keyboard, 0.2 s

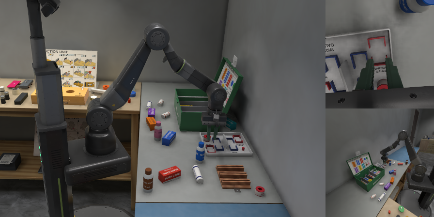R 268 761 1354, 0 100 0, -100 0 -2, 19. Base. Camera 1642, 2 42 91, 100 -4 0

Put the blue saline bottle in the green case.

> a8 r12 s13 e8 z18
